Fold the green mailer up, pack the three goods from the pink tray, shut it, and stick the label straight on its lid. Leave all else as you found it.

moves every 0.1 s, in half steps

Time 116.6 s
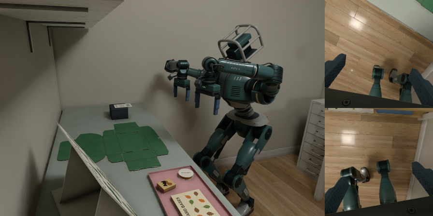C518 R530600608500600500444500583110e514556680 L549586505499600499444500583110e624543511

hold
R500496500 L500496500
R500486500e500486500 L500486500e500486500
R500472500e500470500 L500472500e500470500
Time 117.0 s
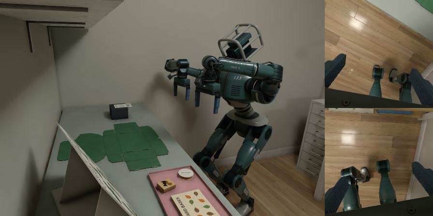C518 R529598608500600500444500583110e514555680 L549584505499600499444500583110e624542511

R500460500e500460500 L500458500e500460500
R500450500e501456499 L500450500e499456501
R500450500e501456499 L500452500e499456501
R500458500e500458500 L500458500e500460500
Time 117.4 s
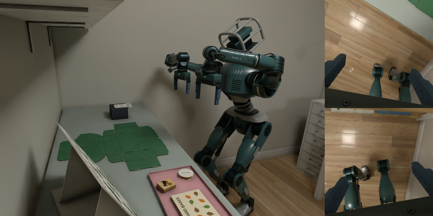C518 R530587608500600500444500583110e514546680 L549573505499600499444500583110e624533511

R500458500e500458500 L500458500e500460500
R500458500e500460500 L500460500e500460500
R500460500e500460500 L500460500e500460500
R500464500e500462500 L500462500e500460500
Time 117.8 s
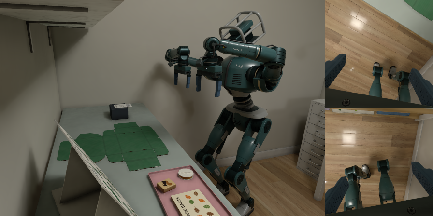C518 R530578608500600500444500583110e514537680 L549564505499600499444500583110e624524511

R500462500e500462500 L500462500e500460500
R500462500e500462500 L500464500e500462500
R500464500e500462500 L500464500e500462500
R500466500e500464500 L500466500e500464500
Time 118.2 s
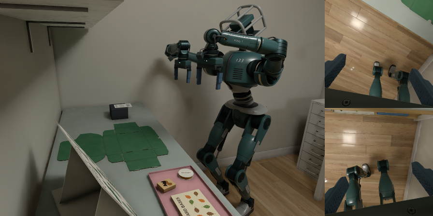C518 R530570608500600500444500583110e514528680 L549556505499600499444500583110e624515511

R500472500e499468501 L500472500e500466497
R500484500e499478501 L500484500e501478496
hold
hold
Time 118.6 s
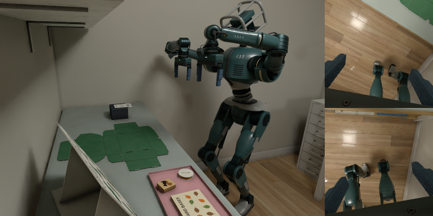C518 R530567608500600500444500583110e514523680 L549553505499600500444500583110e624510510

hold
hold
hold
B503501499
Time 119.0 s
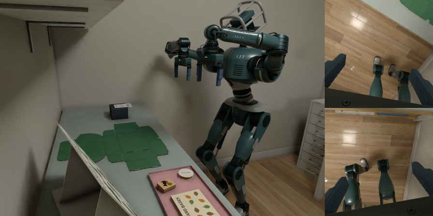C518 R530567608500600500444500583110e514523680 L549553505499600499444500583110e624510511

B511504495
B522508490
B532512485
R497502497 B542515482
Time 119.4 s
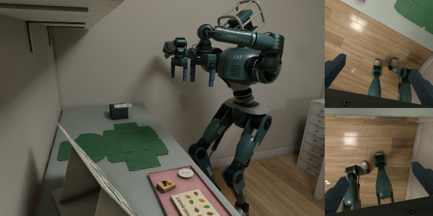C518 R522567602500600500447500585110e510523676 L538553498499600499447500584110e616510503

B549517478
B555519476
B559521474
B561521473
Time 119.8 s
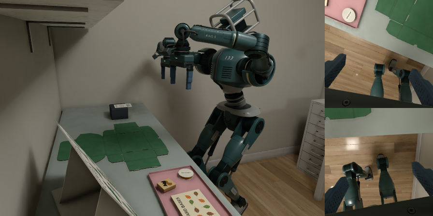C518 R504567589500600500453500588110e499523665 L513553485499600500453500588110e591510485

B560521473
B558520474
B554519475
B548517478
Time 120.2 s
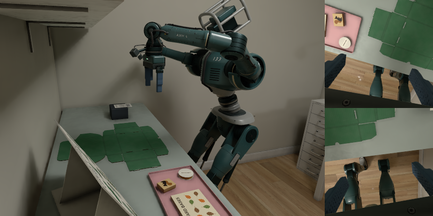C518 R485567578500600500461500592110e485523654 L485553473499600500460500592110e563510467

B540514482
B531511486
B521507490
B510504495
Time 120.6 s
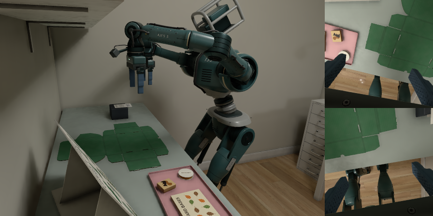C518 R476567573501600500464500593110e478523648 L471553468500600500464500593110e546510457

hold
hold
hold
hold
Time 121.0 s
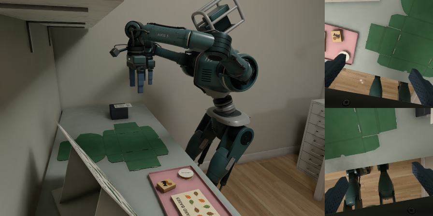C518 R476567574500600500464500593110e477523648 L472553469499600500464500593110e546510457

hold
hold
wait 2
R506502497497500497500
R513502493496500493500
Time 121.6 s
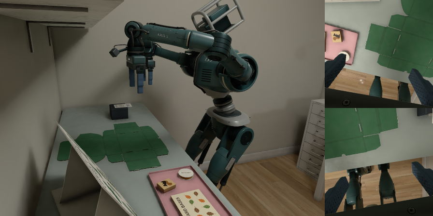C518 R477568573502600499464502593110e477524648 L472553469499600500464500593110e546510457

R521504487493500487500
R528504483489502483500e500506503
R537502478486504477500e501504507
R545500475483504472500e501508507
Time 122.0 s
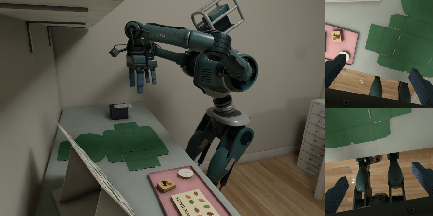C518 R484568569517598490467515593110e477525648 L472553469499600500464500593110e546510457

R551494469481504466500e500514508
R557488467478506463500e500518508
R560478461475510457500e501516510
R561468460475514452500e503516514
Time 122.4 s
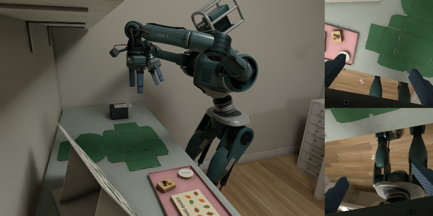C518 R497564561544585471482539590110e477528650 L472553469499600500464500593110e546510457

R558456457474518447500e503520514
R553444454474520445500e503518514
R541432454474524439500e504518516
R527422454474530436500e506522517
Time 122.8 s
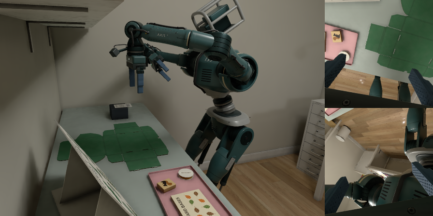C518 R507551551567552447519556580110e478532653 L472553468499600500464500593110e546510457

R510414453477534433500e506524517
R490410456481536429500e504528513
R465410459484538426500e506528517
R442418464487542424500e508522517
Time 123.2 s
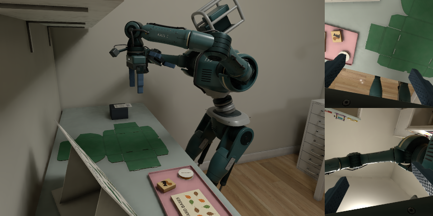C518 R503532541564507423568542560110e479537656 L472553468499600500464500593110e546510457

R420430470492546421500e510522518
R401446476496546419500e508528517
R386468483502546417500e510524518
R373496488508546414500e510522518
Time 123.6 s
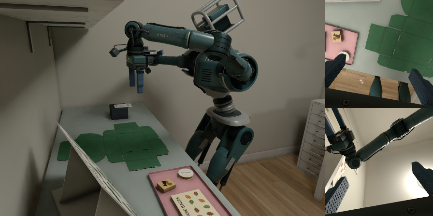C518 R480522536526478406595488529110e481542660 L472553469499600500464500593110e546510457

R366524492514546411500e508520514
R363554495519546405500e504520504
R370580499525544400500
R384604499528538400500
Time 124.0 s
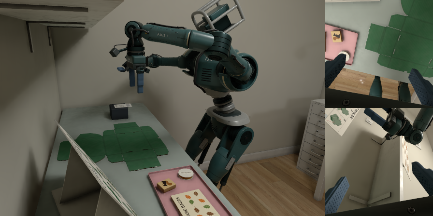C518 R451537535480493402565424492110e482546661 L472553469499600500464500593110e546510457

R404612499528536403500e489516480
R425614501528534405500e485512473
R446612502528532408500e482506467
R465604504528532414500e482508464
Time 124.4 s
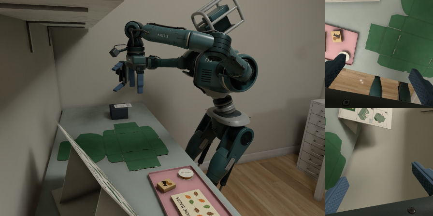C518 R436562536465534413496407465110e479548656 L472553469499600500464500593110e546510457

R484598504528532420500
R499588507528530425500
R510578510527528431500
R520568511526528438500
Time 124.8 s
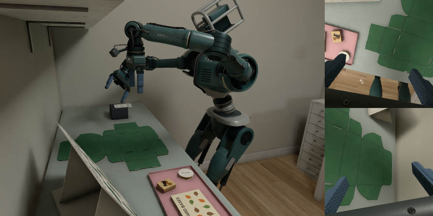C518 R437580538475568431440434456110e475548647 L472553469499600500464500593110e546510457

R525556512526526444500
R531546512526522449500
R532536513524520454500e490502467
R532528513523518461500e493504473
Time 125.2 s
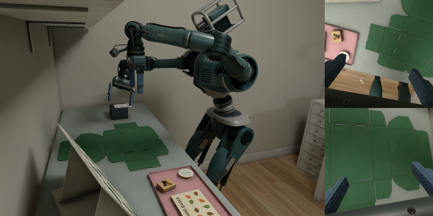C518 R444589541494586449414470460110e473548640 L472553468499600500464500593110e546510457

R532522513520514466500e493504473
R530516510519512470500
R524512510516510476500
R520508509513508482500
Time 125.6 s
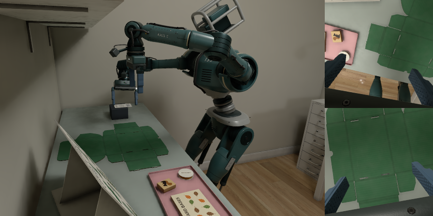C518 R450593544508592461406494466110e472549635 L472553468499600500464500593110e546510457

R515504507510506487500
R508502503507502493500
R504502501503500497500
hold
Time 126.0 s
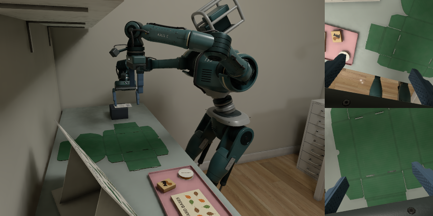C518 R452593544512593465406500467110e471548633 L472553468499600500464500593110e546510457

R500500500
hold
hold
R487512487500500500480 L490546501499502501460
R478526474 L482592501500502503460
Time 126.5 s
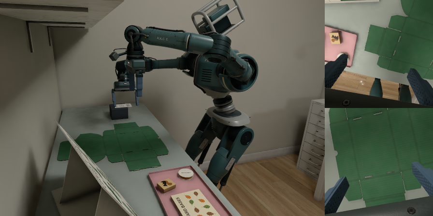C518 R450595542512593465406500467106e471549632 L471560469499600499465500594100e545512456

R475534469 L476612498500502503460e487542490
R475532469500502500500 L477608500500502503460e486540494
R475530471 L479604504499502501460e482544498
R475532471500500500500 L477606500497502503460e479546501
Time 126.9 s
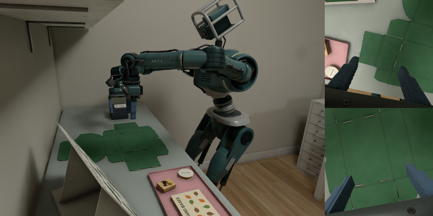C518 R444602536512593465405500468090e471552623 L466584469497600499466500594064e542522455

R475534469 L477608500499502504460e480548503
R478530472 L479598501500502503460e482544507
R486516483 L487558501500502503460
L497518500500502503460
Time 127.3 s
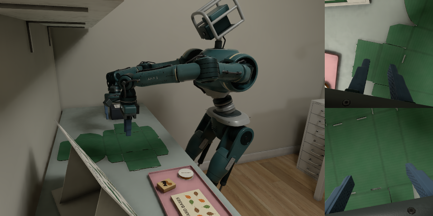C518 R440607531512593465405500467090e471554615 L462601469495600498468500595028e538530456

L500500500500500500500
L500498500
hold
hold
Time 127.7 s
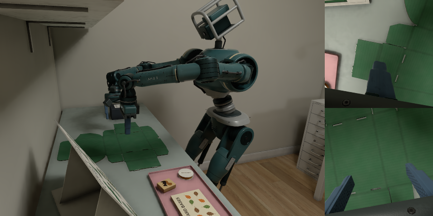C518 R440607531512593465405500468090e471554615 L462601469495600498468500595000e537531456

R499540487 L477550494500500503500
R496580476 L458602491
R496592476 L459618490499500501500
R499576482500502500500 L469602491
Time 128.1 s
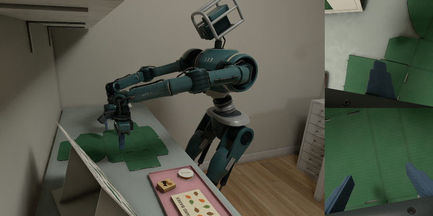C518 R440622527513593465405500468090e473561610 L455620467494600498467500595000e531542462

R504564487 L480586494499500504500e477552531
R504558490 L486574497499500504500e486540525
R500548494 L493552496
R499536499 L499530499
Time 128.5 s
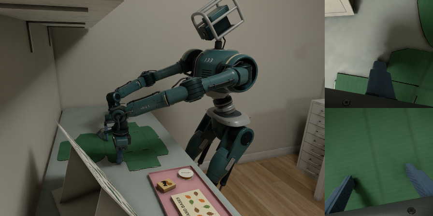C518 R440634525512593464405500468090e476567605 L453634466493600497467500594000e527552467

R500524500 L500516500
R501526501 L499510501
hold
R501526501
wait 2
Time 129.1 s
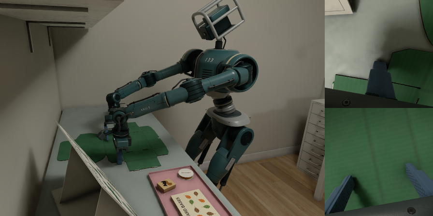C518 R440634525513592464405501468090e476568604 L453635467492600497467500595000e527553468

L499506507
L497506514
L494504517
L496500516501502501500
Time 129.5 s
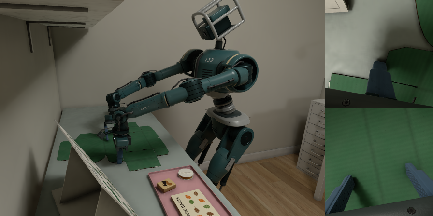C518 R440634525513592464405501468090e476568604 L452635468492600497467501595000e526553469

L496486510500500503500
L494470514500500503500
L491456520500500506500
L488450528500502508500
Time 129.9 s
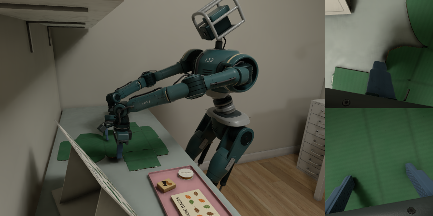C518 R440634525513592464405501468090e476568604 L452628470488599495467501594000e528549466

L484452538500502508500
L480460545500500508500e496464504
L478472552500500508500
L477484556500500508500
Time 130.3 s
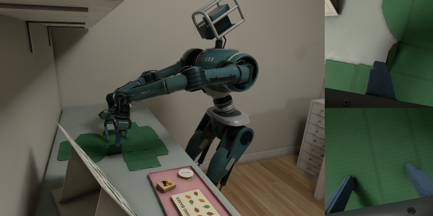C518 R440634525513592464405501468090e476568603 L448619480482598494468500595000e527541466

L475494555497500508500
L475500552497500508500
L477512551497500508500
L478524549497500508500
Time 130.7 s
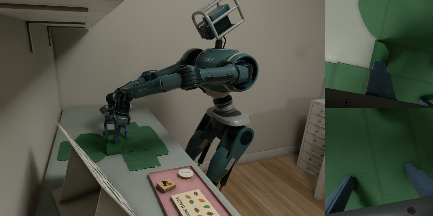C518 R440634525513592464405501468090e476568603 L444620492476597491468500595000e524541471

L481536541499500507500
L484544532499500507500
L488548523499500507500e490516521
L491548514497500506500e490516521
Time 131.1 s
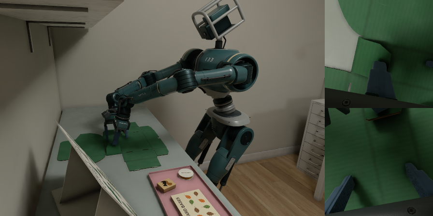C518 R440634525513592464405501468090e476568604 L441629499470595490468500595000e521545477

L493538507e493522515
L496524504
L503484497503500497500
L511448492503500492500
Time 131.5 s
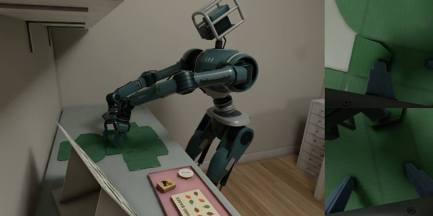C518 R440634525513592464405501468090e476568604 L442629499471595490468500595000e520547478

L523410486504500484500
L534398489507504479500e519438470
L540428498506520480500e519452473
L545470509502538482500
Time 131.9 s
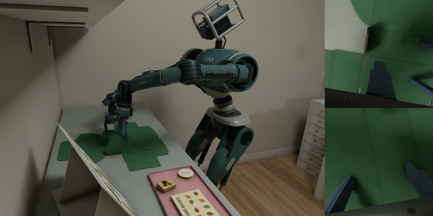C518 R440634525513592464405501468090e476568603 L449611498483598495478501597000e524536472

L549494516500552483500
L552500519500558486500
L556502520499560487500
L558504522499562487500e516488482
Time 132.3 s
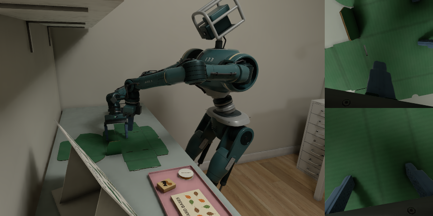C518 R440634525513592464405501468090e476568604 L462611503492600499522502598000e528535466

L562502526499562487500
L566504527499560487500
L570506532499560490500
L575512536500560494500
